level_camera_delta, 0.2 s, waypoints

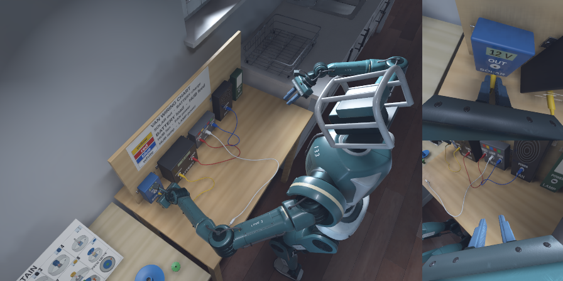R 308 1106 1018, -64 75 -18, -27 0 96, 28. L -324 1244 585, -56 73 39, 57 0 82, 12. Base. Camera 1314, -6 81 58, 100 7 0

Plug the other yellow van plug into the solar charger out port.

R500500500 L492501506500500500488
